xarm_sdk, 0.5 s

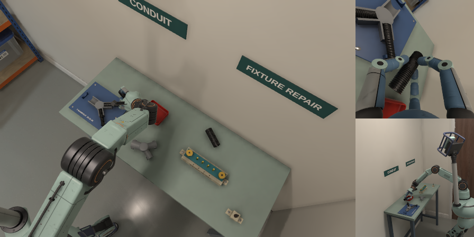R 474 510 97, -12 81 -57, 82 41 40, 24, tips 0 -22 146, 13 8 144, -20 11 146. Base. Camera 373 -82 1079, 24 34 -91, 87 -49 5
arm.set_servo_cartesian([474.4, 510.3, 96.6, 144.8, -45.7, 143.1])
arm.set_gripper_position(143)
arm.move_thumb(0.0, -22.4, 145.9)
arm.move_index(12.9, 7.7, 143.8)
arm.move_middle(-19.6, 10.6, 146.4)
base.move(0.0, 0.0, 0.0)

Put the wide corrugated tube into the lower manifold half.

arm.set_servo_cartesian([412.0, 594.1, 87.3, 144.7, -45.9, 159.2])
arm.set_gripper_position(53)
arm.move_thumb(0.0, -16.8, 143.7)
arm.move_index(12.1, 7.2, 143.4)
arm.move_middle(-13.9, 2.2, 143.1)
